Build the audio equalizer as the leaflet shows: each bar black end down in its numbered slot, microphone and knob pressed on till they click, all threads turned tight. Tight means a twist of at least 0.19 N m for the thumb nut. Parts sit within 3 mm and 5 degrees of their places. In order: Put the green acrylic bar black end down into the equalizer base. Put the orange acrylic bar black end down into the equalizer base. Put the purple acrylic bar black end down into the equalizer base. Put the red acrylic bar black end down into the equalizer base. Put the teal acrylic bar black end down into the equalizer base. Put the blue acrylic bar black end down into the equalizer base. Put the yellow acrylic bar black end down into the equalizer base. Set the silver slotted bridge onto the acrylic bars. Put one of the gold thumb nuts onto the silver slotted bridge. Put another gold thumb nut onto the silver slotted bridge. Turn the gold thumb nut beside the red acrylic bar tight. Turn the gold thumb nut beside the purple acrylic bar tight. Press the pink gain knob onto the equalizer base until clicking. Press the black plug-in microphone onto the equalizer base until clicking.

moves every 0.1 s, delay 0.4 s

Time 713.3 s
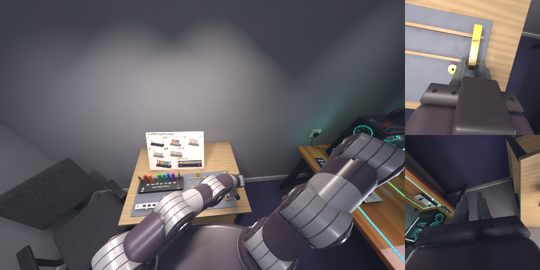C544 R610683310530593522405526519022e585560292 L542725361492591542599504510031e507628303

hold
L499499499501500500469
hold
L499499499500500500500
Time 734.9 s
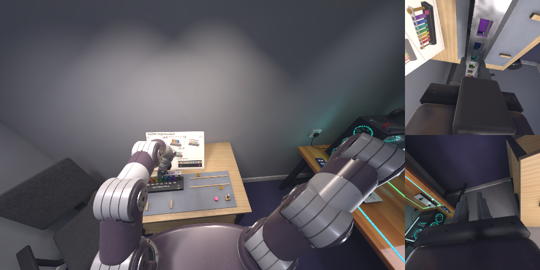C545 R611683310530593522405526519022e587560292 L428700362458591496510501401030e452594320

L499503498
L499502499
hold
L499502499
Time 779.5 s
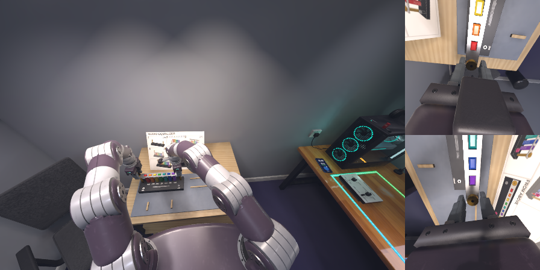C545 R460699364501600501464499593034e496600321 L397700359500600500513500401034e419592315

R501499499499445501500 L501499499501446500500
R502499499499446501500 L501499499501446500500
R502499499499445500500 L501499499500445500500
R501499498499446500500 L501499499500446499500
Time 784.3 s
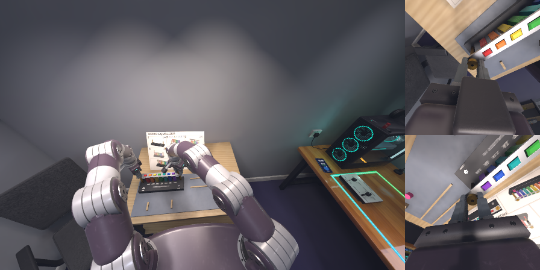C545 R461699364501600501416500555025e496601321 L396700359499600499568500426025e420592315

R501499499501518501500 L503499498499518499500
R501499499501518501500 L503499497499518499500
R501499499501518500500 L503499497500518499500
R501499499501518500500 L503499497500518499500
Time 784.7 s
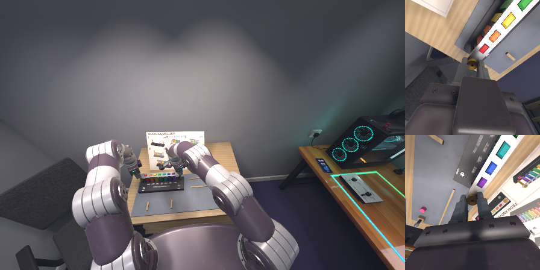C545 R461699364501600501434500575025e496601321 L396700359498600499545500411025e420592316

R501499499501517501500 L503499497499518500500
R501499499500520501500 L503499497499521500500
R501499499501533500500 L503499497499534499500
R501499499501544500500 L503499497499545499500
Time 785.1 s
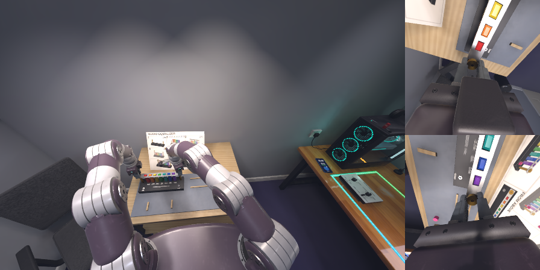C545 R461699364502600501457500590025e496601320 L396700359499600499520500402025e420592315

R501499499501538501500 L503499497499538499500
R501499499501527501500 L503499497499526499500
R501499499501520500500 L503499497499520499500
R501499499501518500500 L503499497499519499500
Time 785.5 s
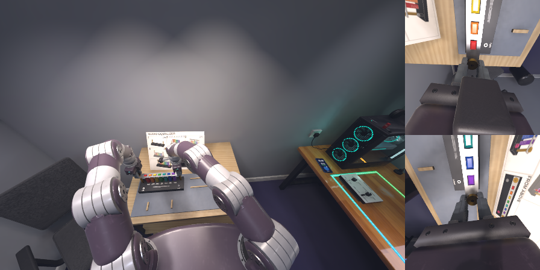C545 R461700364502600501487499599025e496601321 L396700359498600499487499401025e420592315

R501499499501518500500 L503499497499518499500
R501499499501516500500 L503499497499516500500
R501499499501510500500 L503499497499510500500
hold
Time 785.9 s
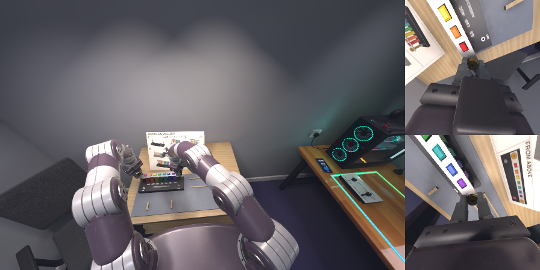C545 R461700364501600501532499595025e496601321 L396700359498600500445499416025e420592315

L503499497500501499500
hold
hold
L501499499500500500500
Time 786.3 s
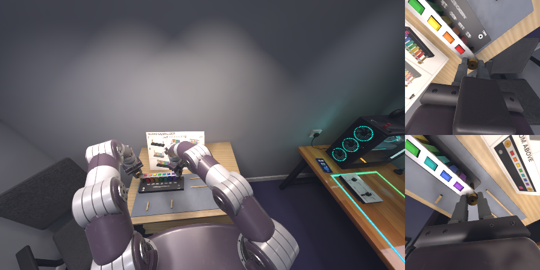C545 R461700364502600501552499585025e496601321 L396700359498600500428498430025e420592315

hold
hold
hold
R501499499500478500509 L502499498499477500509
R501499499499455500500 L503499497500454500500
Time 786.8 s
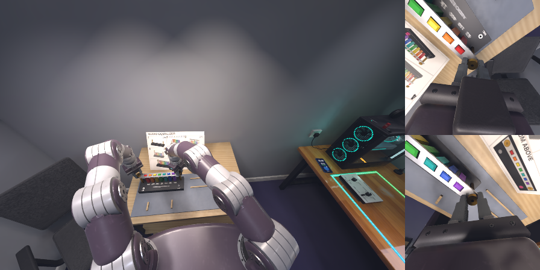C545 R460700364501600501552498585025e496601321 L396700359498600500427499431025e419592316

R501499499498446500500 L503499497500446500500
R501499499498445500500 L502498498501445500500
R502499499499445500500 L501498499501445500500
R502499498499446500500 L501499499501446500500
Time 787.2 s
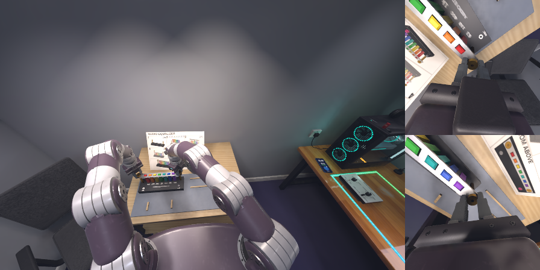C545 R460700364501600501533498594034e496601321 L396700359499600499444499417034e419592316

R501499498499445500500 L501499499501445500500
R501499499498445500500 L501499499500445500500
R501499499498446500500 L501498499500446500500
R502499499498446500500 L501499500501446500500
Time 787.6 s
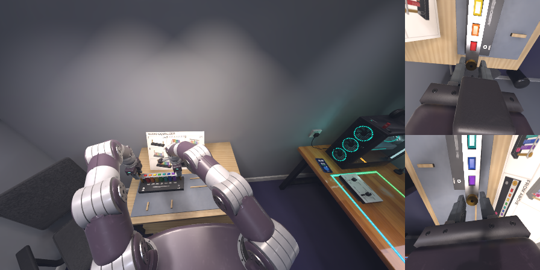C545 R460700365502600501454500589034e496601321 L397700359499600500522500402034e419592315

R502499499499446500500 L501499499501446500500
R501499499499446500500 L501499498501446500500
R501499499499445500500 L501498499501445500500
R501499499498445500500 L501499499500445500500
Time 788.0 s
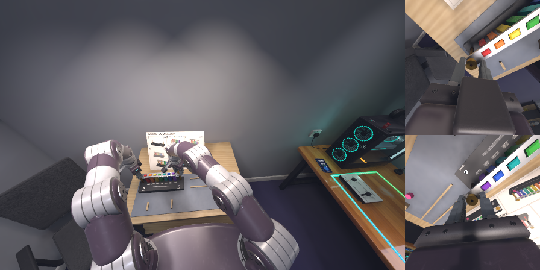C545 R460699365502600500407501538034e496602321 L397700359499600500580501440034e419591315

R502499499498446500500 L501499499500445500500
R501499499499445500500 L501499499501445500500
R501499499499445500500 L501498499501446500500
R501499498499445500500 L501498499501446500500
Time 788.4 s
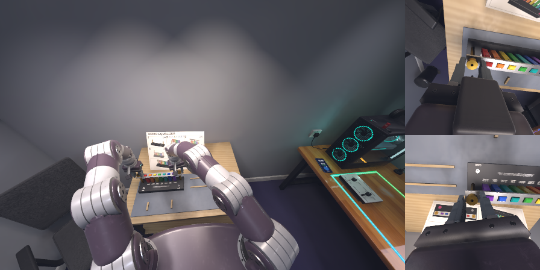C545 R460700365502600501409502459034e496602321 L396700359499600501599501516034e419591315

R502499499499445500500 L501499499501445500500
R502499499499446500500 L502499499501445500500
R501499499499445500500 L502499499501445500500
R501499499499445500500 L501499499501445500500
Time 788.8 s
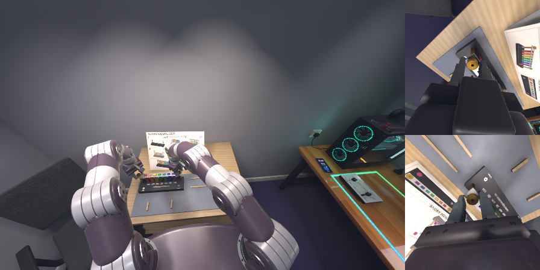C545 R460700365502600501477501403034e496602321 L396700359498600501548500588034e419591315

R501498499499445500500 L501499499501445500500
R501498499498446500500 L501498499501445500500
R501499499498446500500 L501498499500445501500
R502500499499445500500 L501499499500446501500
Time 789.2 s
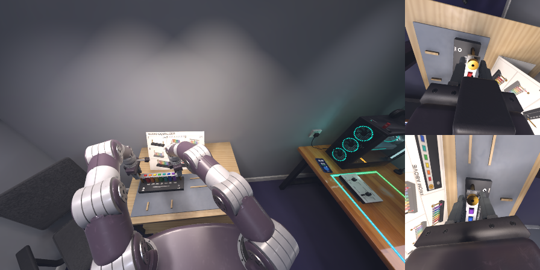C545 R460700365502600501554500416034e496601321 L397700359498600501470499595034e420591315

R501499499499445500500 L501499499501446500500
R501499498499449500500 L501498499501449500500
R501499498499468501500 L501498499501467500500
R501499499500488501500
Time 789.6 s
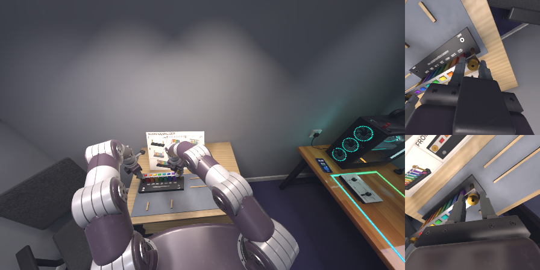C545 R460699365502600501596498471034e496602321 L396700359498600500415498552034e420591316

hold
hold
R501499499500523500488 L501499499500523500488
R501499499501545500500 L501499499499545500500
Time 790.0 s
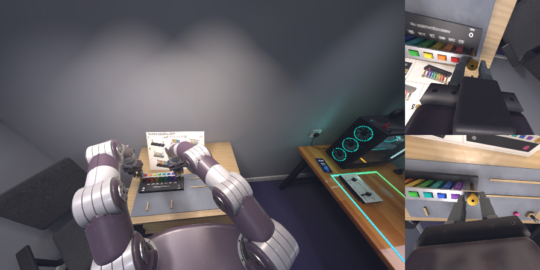C545 R460700364501600501592498539034e496601321 L397700359499600500401499486034e420592316

R502499499501554500500 L502499498499554500500
R502499498501554500500 L502499498499554500500
R502499499501554500500 L502499498499554500500
R500498499502555500500 L502499498499555499500
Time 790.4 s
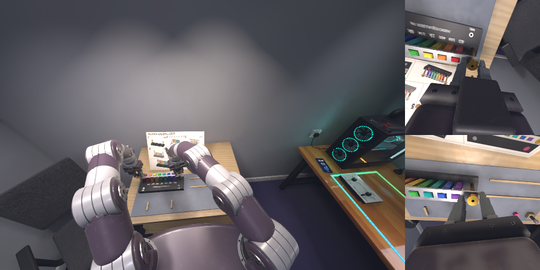C545 R460700365501600501596498527034e496601321 L396700359498600500400498498026e419592315

R500498499502555500500 L503499498499556499500
R500498499502555500500 L503499498499555499500
R500498499501555501500 L503499498499555499500
R500498499501555501500 L503499497499555499500
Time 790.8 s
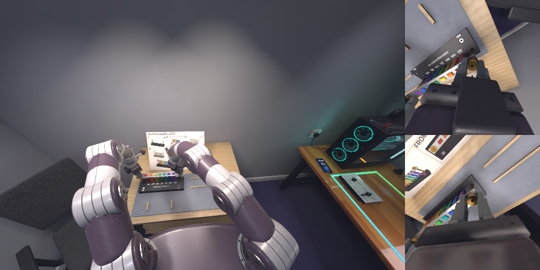C545 R461700364501600501587499450025e496601321 L396700359497600500429498570025e420591315

R500498499502555501500 L503499497498554499500
R501498499502555500500 L503499497498555500500
R501498499502555501500 L503499497499555500500
R501498499501554501500 L502499497499554499500
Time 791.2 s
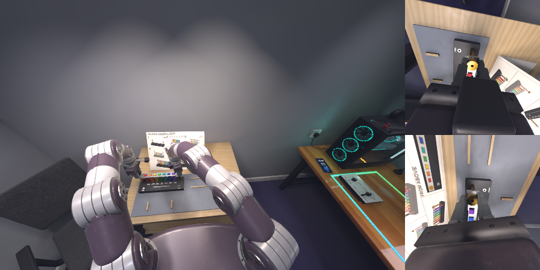C545 R461700364502600501524500403025e496601321 L396700359498600501502499600025e420591315

R501498499501555501500 L502499497498555499500
R501498499501555500500 L501499498499555500500
R501498499501554500500 L502499499499555500500
R501498499502554500500 L502499499499555500500
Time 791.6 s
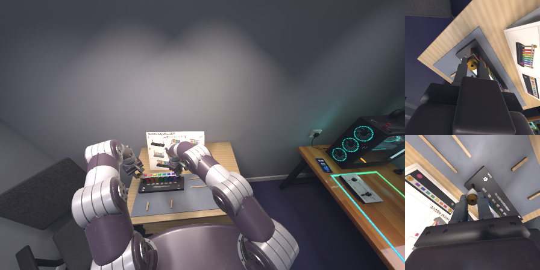C545 R461700364501600501438502422025e496601320 L397700359499600501580501560025e419591315

R500498498502555500500 L502499499499555500500
R500498498502553500500 L502499498500552500500
R500498498501540501500 L503499498500540499500
R500498498501526501500 L503499498499526499500
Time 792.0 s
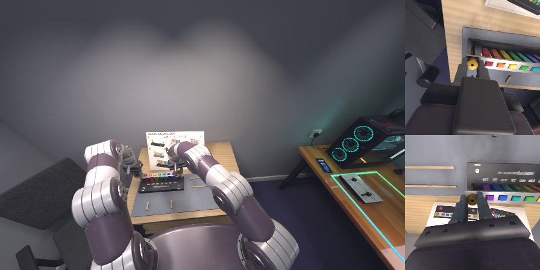C545 R461700364501600500402501481025e496602321 L396700359499600500600501493025e419591316

R500498499501519501500 L503499498499520500500
R500499499500518501500 L503499498500518500500
R500499499500518501500 L503499498500518499500
R500499499501518501500 L503499498500518499500
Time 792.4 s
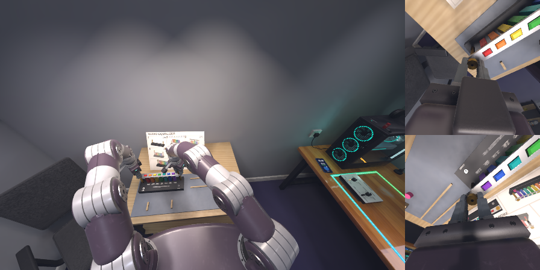C545 R461700364502600501416501554025e496601320 L396700359499600500567500426025e419592316

R500499499501518501500 L503499498499518499500
R500499499501518501500 L503499498499518499500
R500499499501518500500 L503499498499518500500
R500499499501518500500 L503499498499518500500
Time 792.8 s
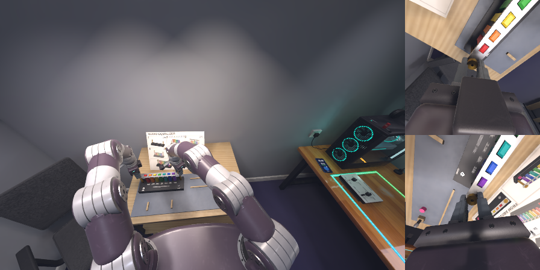C545 R461700364502600501431501573025e496602321 L396700359499600500548500412025e419592316

R500499499501517501500 L503499497500518499500
R500499499501520501500 L503499497500520499500
R500499499501533501500 L503499497499533499500
R500499499501546501500 L503499497498546499500
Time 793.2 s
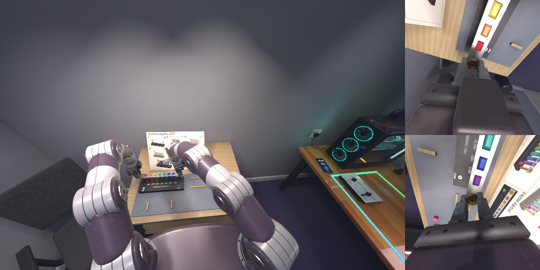C545 R461700364502600501456500590025e496602321 L396700359498600499519500402025e419592316

R500499499502553501500 L503499497498553499500
R500499499502551501500 L503499497499551500500
R500498499502532500500 L503499497499532500500
R500498499501512500500 L503499496499512500500
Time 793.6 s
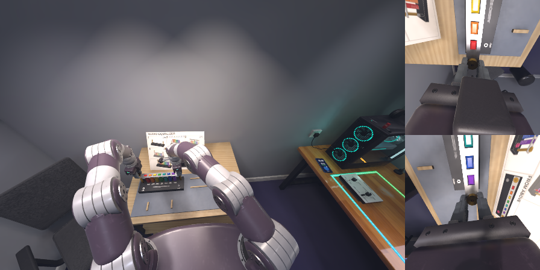C545 R461700364502600501496499600025e496602321 L396700359498600500478499403025e419592316

hold
hold
R500498499500481501509 L503499496500481499510
R500498499499463501500 L503499497500463499509
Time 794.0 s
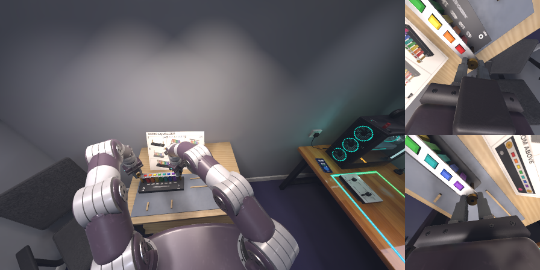C545 R461700364502600501551498586025e496602320 L396700359498600500428498431025e420591316

R501499499499455500500 L502499498500455500500
R502500499499454500500 L501498499501454500500
R502500499499455500500 L501499499501455500500
R501499499499456500500 L501499499501455500500
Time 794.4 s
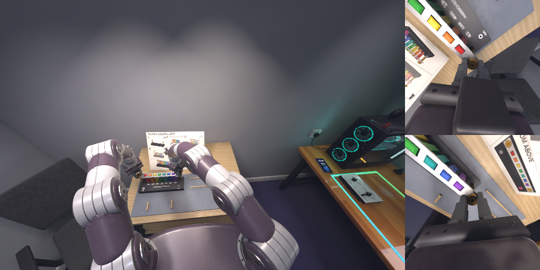C545 R460700364501600501537499593034e496602320 L397700358499600500440499420035e419591316

R501499499498455500500 L501499500501455500500
R501499498498455500500 L501498499501455500500
R502499499499455501500 L501498499501455501500
R502499499499458501500 L501499499500458501500
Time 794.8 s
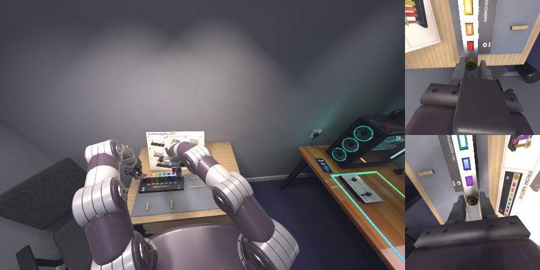C545 R460700365502600501471500596034e496602321 L397700359499600500503500400034e419591316

R502499499499474500500 L501499499500473500500
R501499499500491499500
hold
R501499498500500500500
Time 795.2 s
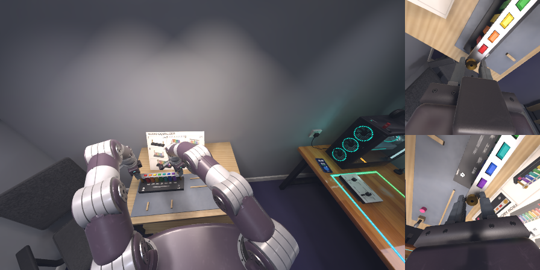C545 R460700364501600500423501564034e496602321 L397700359498600501558502418034e419591316

hold
hold
hold
hold
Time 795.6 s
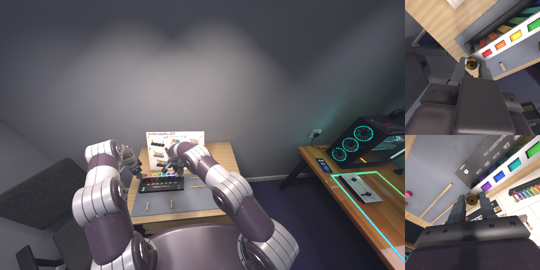C545 R460700364502600500410502544034e496602321 L396700359499600500575501434034e419591316

R501499499501523500488 L501499499500523500488
R501499499501546500500 L501499499500546500500
R501499499502555500500 L501499499500555500500
R501499499502554500500 L502499498499553500500
R501499499500493500500 L501498499500493500500
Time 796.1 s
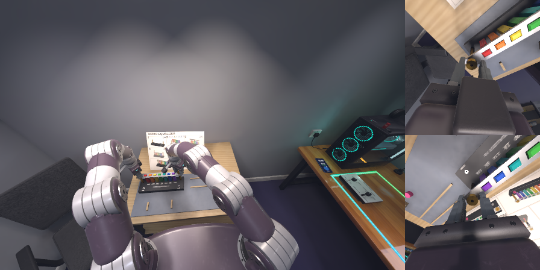C545 R460700364502600500412502547034e496602321 L396700359499600500573501431034e419591316

hold
hold
R502499499
hold
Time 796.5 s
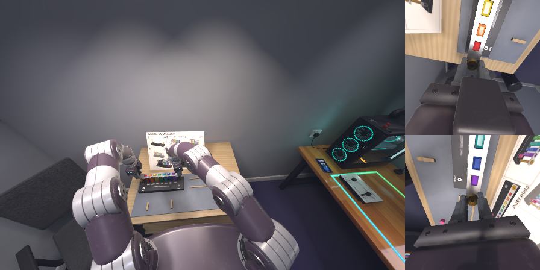C545 R460700364502600500463500593025e496602321 L396700359499600500513501401026e419591316

L501499499500503500500
L501499499500520500500
L501499499500540501500
L502499499500550501500
L502499499500551500500
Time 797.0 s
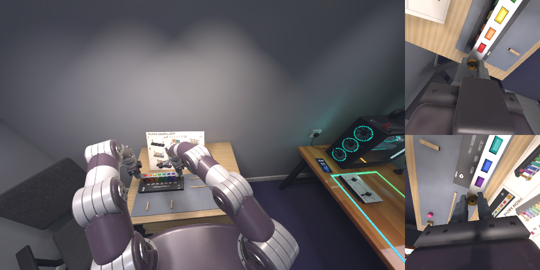C545 R460700364502600500440501580025e496602321 L396700359499600501536501407025e419591316

L501499499500487500500
hold
hold
hold
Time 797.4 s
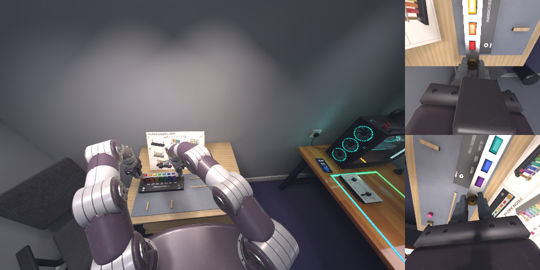C545 R460700364502600500440501580025e496602321 L397700359499600501472501404026e419591316

hold
R502499499500503500490
R502499499500507500490
R502499499500509500490
R502499499501509500500
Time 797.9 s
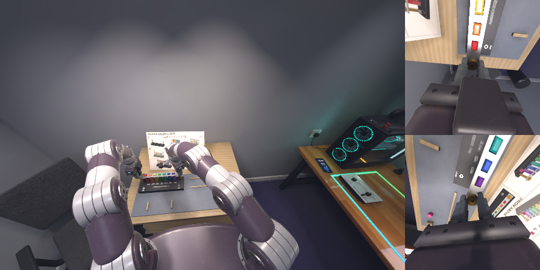C545 R460700364502600500440501580025e496602321 L396700359499600501502501400025e419591316

R502499499501508500500
R502499499500508500500
R502499499500509500500
R502499499500509500500
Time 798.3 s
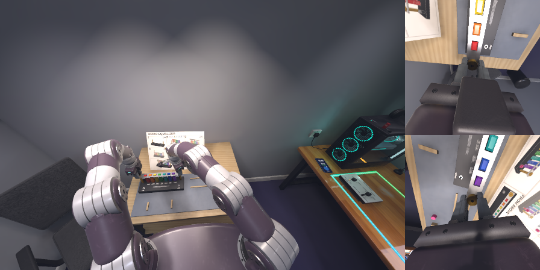C545 R460700364502600500449501586024e496602321 L396700359499600501502501400025e419591316

R502499499500509500500
R502499499501509500500
R502499499501509500500
R502499499500508500500
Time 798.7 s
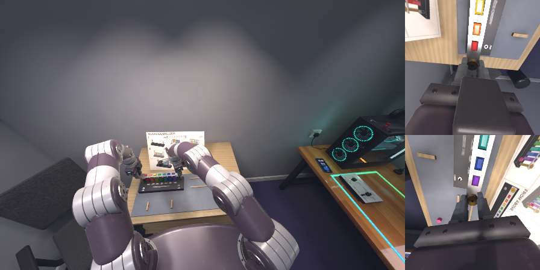C545 R460700364502600500460501591024e496602321 L396700359499600501502501400025e419591316

R502499499500508499500
R502499499500509499500
R502499499500507500500
R501499499500505500500
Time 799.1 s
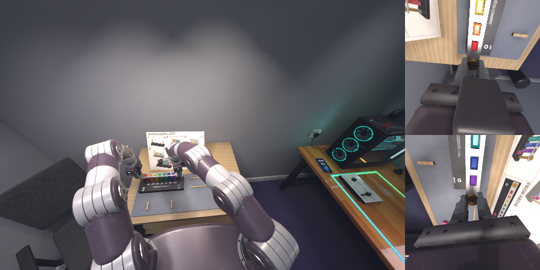C545 R460700365501600500471500596024e496602321 L396700359499600501502501400025e419591316

R501499499500504500500
R501499499500503500500
R501499499500503500500
R502499499500504500500
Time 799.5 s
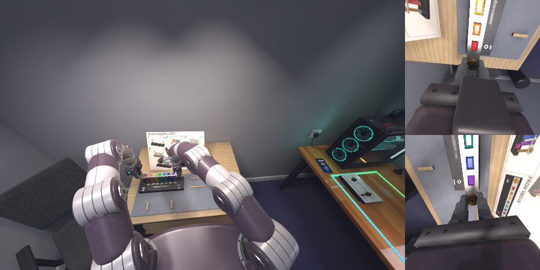C545 R460700365502600500480500598024e496602321 L396700359499600501502501400025e419591316

R502499499500504500500
R501499499500503500500
R501499499501503500500
R501499499501504500500
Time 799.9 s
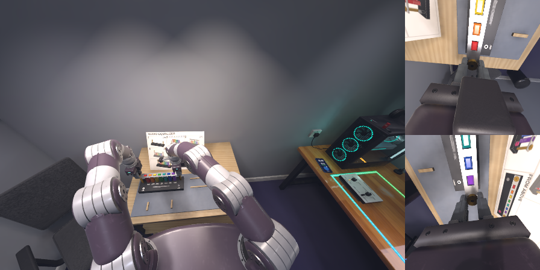C545 R460700365502600500484500599024e496602321 L396700359499600501502501400025e419591316

R501499499500504500500
R501499499500504500500
R501499499500504500500
R501499499500504500500
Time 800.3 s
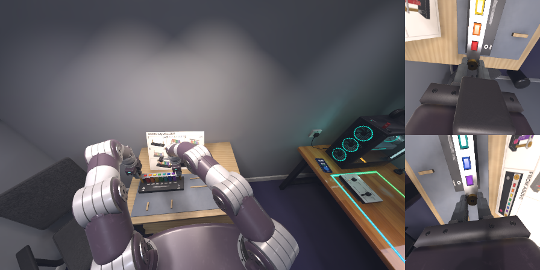C545 R460700365502600501487500599024e496602321 L396700359499600501502501400025e419591316

R501499499500504500500
R501499499500503500500
R501499499500500500500
hold
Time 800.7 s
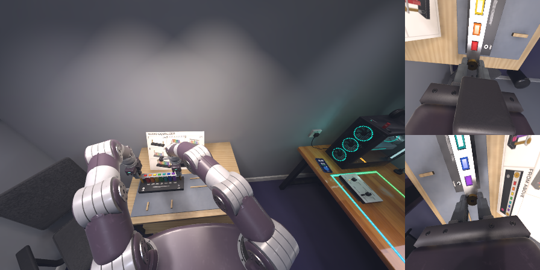C545 R460700365502600500492500600024e496602321 L396700359499600501502501400025e419591316

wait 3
L501499499500503500490
L501499499500507500490
L501499499500509500490
L501499499500508500500
L501499499500506500500
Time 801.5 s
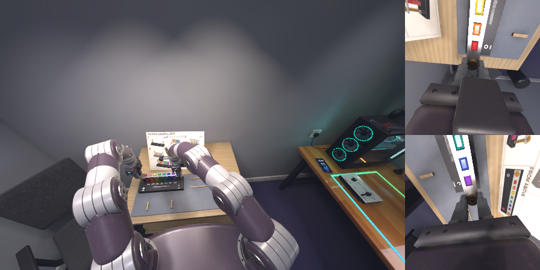C545 R460700365502600500493500600024e496603321 L396700359499600501502501400025e419591316

L501499499500505500500
L501499499500504500500
L501499499500503500500
L501499499500503500500
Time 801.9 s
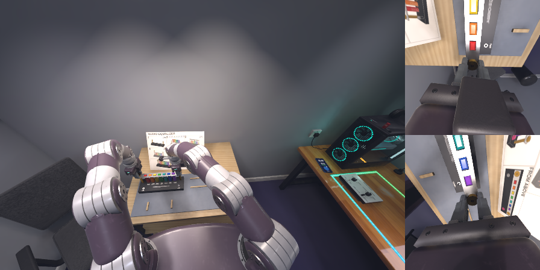C545 R460700365502600500493500600024e496603321 L396700359499600501492501400024e419591316

L501499499500504501500
L501499499500504501500
L501499499500504500500
L501499499500504500500
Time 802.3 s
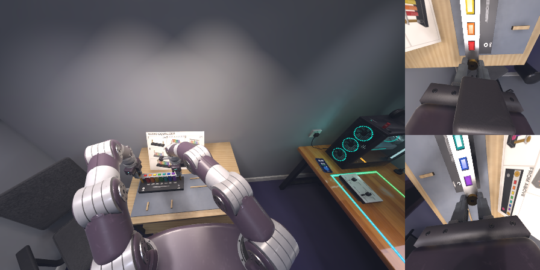C545 R460700365502600500493500600024e496603321 L396700359499600501487500401024e419592316

L501499499500503500500
L501499499500503500500
L501499499500504500500
L501499499500504500500
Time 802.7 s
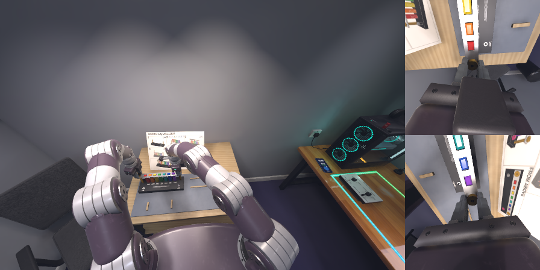C545 R460700365502600500493500600024e496603321 L396700359499600501482500402024e419591316

L501499499500504500500
L501499499500504500500
L501499499500504500500
L501499499500500500500
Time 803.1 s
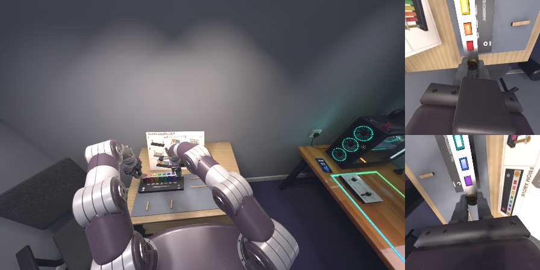C545 R460700365502600500493500600024e496603321 L396700359499600501479500402024e419591316

hold
hold
hold
hold
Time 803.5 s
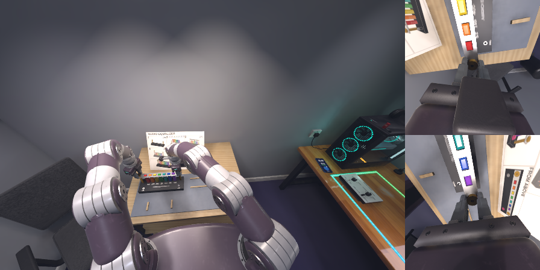C545 R460700365502600500493500600024e496603321 L396700359499600500475500403024e419592316

R501499499500500500510 L501499499500499500510
hold
hold
hold
R502498499 L502497499
